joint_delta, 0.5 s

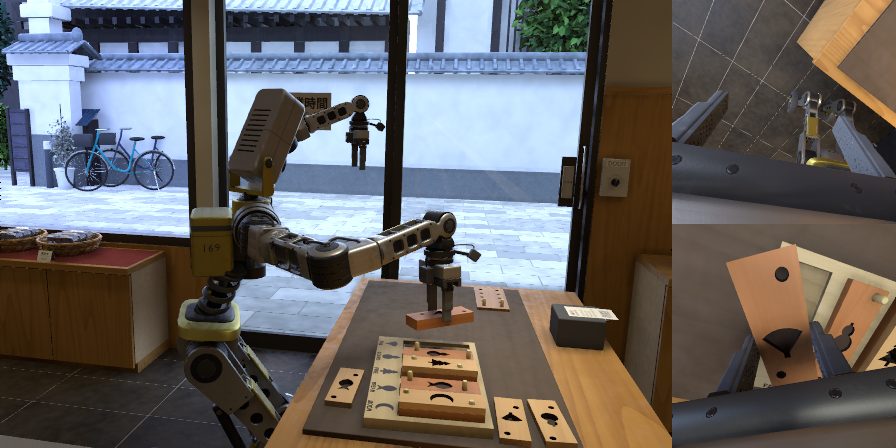R joints 87 68 -74 92 -95 102 11, 451 -410 948, 3 -6 -100, 19 -98 6, 51. L joints -26 142 40 59 130 -113 7, 432 377 1220, 0 0 -100, 0 -100 0, 110. Torso joints 341. Base. Camera -35 -1646 1403, 19 96 -19, 98 -19 2

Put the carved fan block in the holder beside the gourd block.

R461513494503469484780490 B500500500
